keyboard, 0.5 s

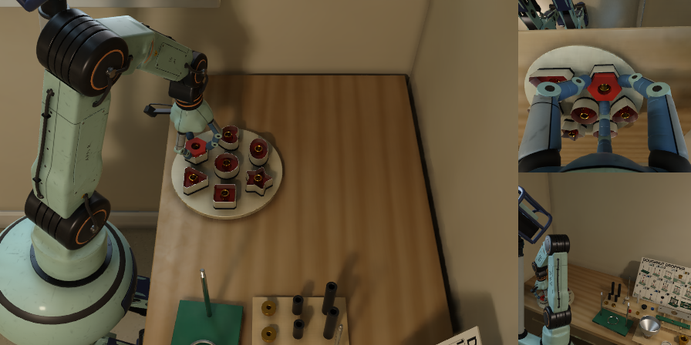R -151 1132 921, 1 100 1, 52 -1 85, 45, tips 0 -31 147, 27 15 146, -26 15 147. Base. Camera 1987, 0 80 60, 100 0 0

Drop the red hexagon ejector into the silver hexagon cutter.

> a14 r55 s19 z41 thumb 0 -24 0 index 21 12 0 middle -21 12 0
